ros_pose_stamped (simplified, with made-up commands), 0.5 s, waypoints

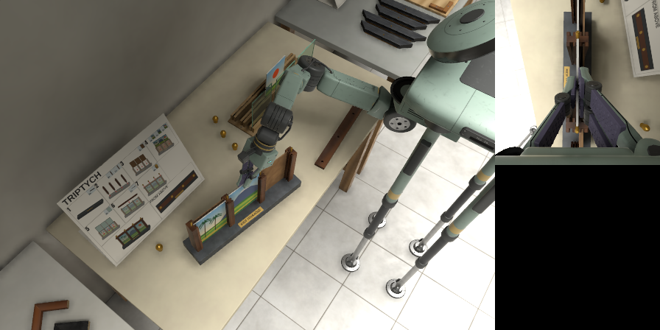R 479 567 224, 10 43 -90, 98 -22 0, 2. Base. Camera 89 1081 1360, 31 -42 -85, -80 -59 0
pose: {position: {x: 0.4785, y: 0.5673, z: 0.2237}, orientation: {x: -0.760, y: -0.608, z: -0.179, w: 0.140}}
gripper: {position: 0.0021}
base: {forward: 0.0000, left: 0.0000, turn_left: 0.000}

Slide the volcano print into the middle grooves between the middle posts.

pose: {position: {x: 0.4781, y: 0.5669, z: 0.2234}, orientation: {x: -0.761, y: -0.608, z: -0.179, w: 0.140}}
gripper: {position: 0.0173}
base: {forward: 0.0002, left: -0.0005, turn_left: 0.000}
